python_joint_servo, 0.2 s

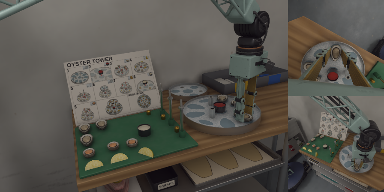R joints -16 66 63 0 51 87, 996 284 56, 0 0 -100, -94 -34 0, 48. Torso joints 222. Base. Camera 400 -396 505, 25 89 -38, 95 -31 -9
arm.servo_j([-0.287, 1.150, 1.100, -0.002, 0.888, 1.514])
arm.gripper.move(0.048)
torso.move(0.222)
base.move(0.000, 0.000, 0.000)

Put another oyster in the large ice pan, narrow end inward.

arm.gripper.move(0.059)
